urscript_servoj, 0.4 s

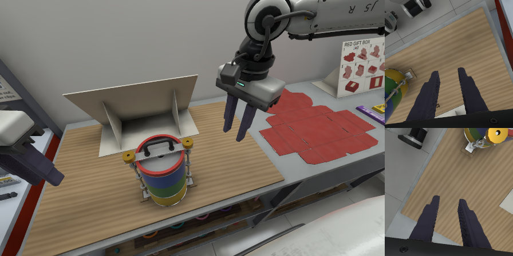R joints 135 53 -124 119 -66 81 126, 381 -240 225, 0 0 -100, 94 34 0, 34. L joints 98 49 -81 113 -79 101 -137, 405 202 225, 0 -1 -100, 39 92 0, 34. Torso joints 361. Base. Head -21 45. Camera 146 -29 533, 66 -25 -71, -36 -93 0
servoj([2.3583, 0.9188, -2.1702, 2.0748, -1.1445, 1.4201, 2.2075]) # right
rq_move(188) # right
servoj([1.7123, 0.8562, -1.4156, 1.9743, -1.3780, 1.7681, -2.3937]) # left
rq_move(188) # left
set_torso([0.361])
set_base([0.000, 0.000, 0.0000])
set_head([-0.3651, 0.7850])

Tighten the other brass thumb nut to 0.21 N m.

halt
